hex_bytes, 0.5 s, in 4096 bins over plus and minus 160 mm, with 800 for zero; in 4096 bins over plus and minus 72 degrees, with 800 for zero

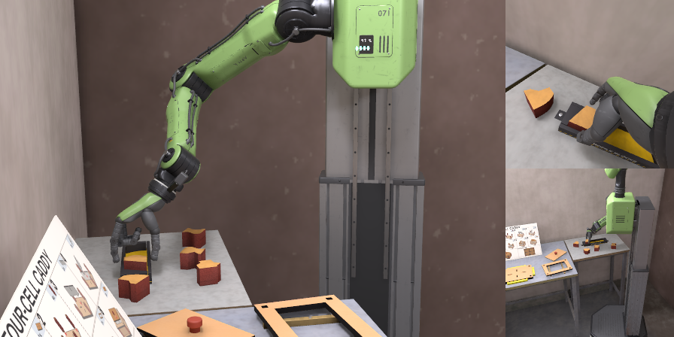R -258 423 1335, 3 97 -24, -99 -1 -15, 43, tips 15 7 125, 15 87 126, 6 43 73, -10 40 66. Base. Camera 474, 0 17 98, 100 1 0

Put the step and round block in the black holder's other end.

8E29A471471F83F9BD8A4800800800800800800800800800800800800800800800
